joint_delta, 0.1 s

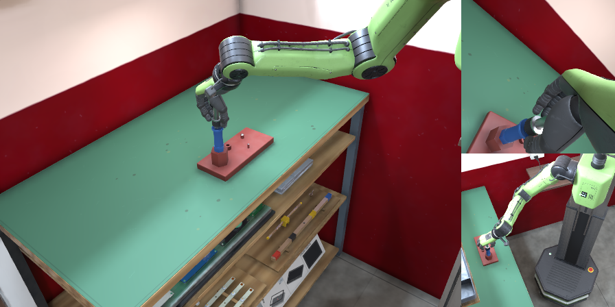R joints 1 36 101 -87 54, 434 -451 152, -14 -11 -98, 59 -80 0, 35, tips 15 22 124, 21 71 125, 4 73 125, -12 75 122. Torso joints 856. Base. Camera 469 439 680, -6 -81 -58, -99 11 -5

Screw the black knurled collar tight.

R480504513556351501t500498500i500499500m499500500r500495500 B500500500
